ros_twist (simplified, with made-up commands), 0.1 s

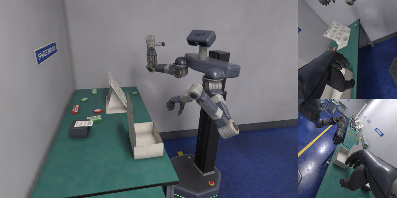R 335 -175 1222, 5 20 -98, 25 95 21, 44, tips 15 18 124, 21 76 125, 4 77 125, -13 77 121, -28 79 109. L 337 216 1020, 6 -20 -98, -25 94 -21, 44, tips 15 -17 124, 21 -76 125, 4 -76 126, -13 -77 122, -28 -79 109. Base. Camera 887 1208 1552, -32 -87 -38, -94 34 1

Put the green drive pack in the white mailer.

right_twist: {linear: {x: 0.000, y: 0.000, z: 0.000}, angular: {x: 0.00, y: 0.00, z: 0.00}}
right_gripper: {position: 0.044}
right_thumb: {thumb_x: 0.000, thumb_y: 0.000, thumb_z: 0.000}
right_index: {index_x: 0.000, index_y: 0.000, index_z: 0.000}
right_middle: {middle_x: 0.000, middle_y: 0.000, middle_z: 0.000}
right_ring: {ring_x: 0.000, ring_y: 0.000, ring_z: 0.000}
right_little: {little_x: 0.000, little_y: 0.000, little_z: 0.000}
left_twist: {linear: {x: 0.000, y: 0.000, z: 0.000}, angular: {x: 0.00, y: 0.00, z: 0.00}}
left_gripper: {position: 0.044}
left_thumb: {thumb_x: 0.000, thumb_y: 0.000, thumb_z: 0.000}
left_index: {index_x: 0.000, index_y: 0.000, index_z: 0.000}
left_middle: {middle_x: 0.000, middle_y: 0.000, middle_z: 0.000}
left_ring: {ring_x: 0.000, ring_y: 0.000, ring_z: 0.000}
left_little: {little_x: 0.000, little_y: 0.000, little_z: 0.000}
cmd_vel: {linear: {x: 0.114, y: -0.298}, angular: {z: 0.13}}
